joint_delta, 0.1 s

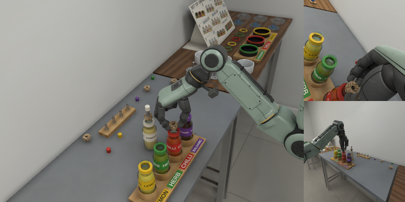R joints -7 -7 136 19 -96 -25, 436 130 174, 0 1 -100, 77 64 1, 23, tips 19 32 149, 31 74 150, 8 75 150, -13 52 68. Torso joints 763. Base. Camera -27 702 810, 56 -58 -59, -75 -66 -6

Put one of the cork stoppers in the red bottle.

R500500501500499500502t500498500i500502500m500502500r500499500 B500500500
